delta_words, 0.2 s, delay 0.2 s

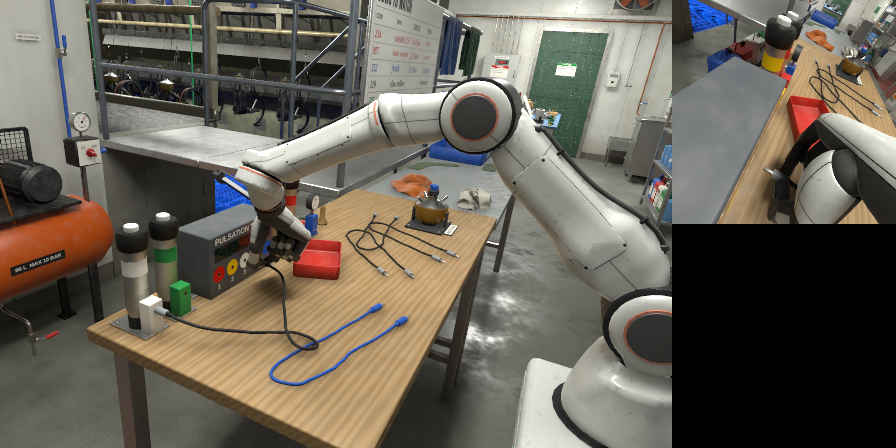R -135 478 954, -24 97 1, 52 12 85, 0, tips 26 52 154, 26 79 156, 9 65 87, -15 62 78, -32 61 71. Base. Camera 531, 3 35 94, 100 -8 0

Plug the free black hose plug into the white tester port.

R left 3 away 1 ccw 2t502512494i502488494m500499501r500500500l501500501 B500500500
